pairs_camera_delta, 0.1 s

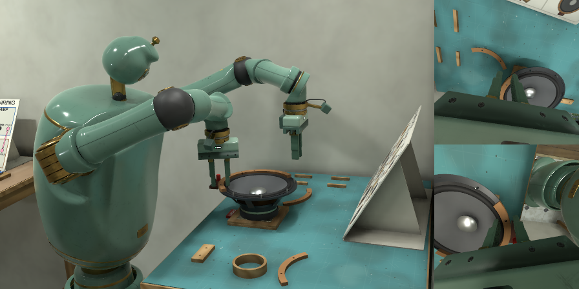R 10 104 1490, 7 96 27, -100 6 4, 28. L 230 27 1533, 7 96 26, -38 27 -89, 20. Base. Camera 616, -7 -96 -27

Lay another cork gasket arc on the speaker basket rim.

R: position x=+0 y=-7 z=-4 rotation rx=+0.1 ry=+0.2 rz=+0.1 grip=+2 | L: position x=+0 y=+0 z=+0 | base forward=+0 left=+0 turn_left=+0.0
